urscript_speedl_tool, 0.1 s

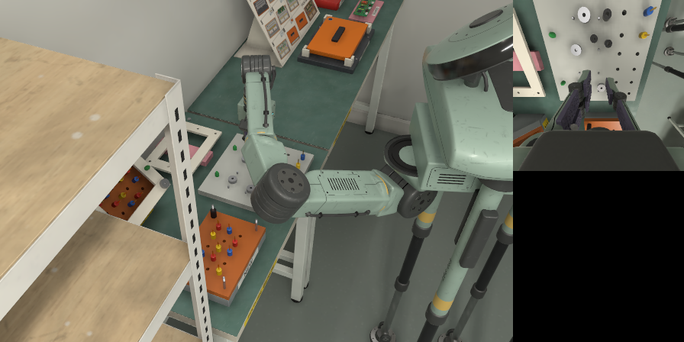R -4 983 1084, 0 100 0, 92 0 -40, 24. Base. Camera 1094, 0 71 71, 100 0 0

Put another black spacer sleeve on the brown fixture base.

speedl(in_tool([0.206, 0.028, 0.005, -0.01, -0.07, -0.01]), a=5)
rq_move(203)
set_base([0.000, 0.000, 0.00])
